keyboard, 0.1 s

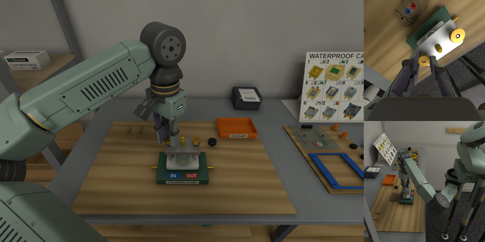R -37 337 344, 0 100 0, 76 0 -65, 22. Base. Head 0 39. Camera 1357, 0 63 78, 100 0 0

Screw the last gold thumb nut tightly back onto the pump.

> r2 q6 z15
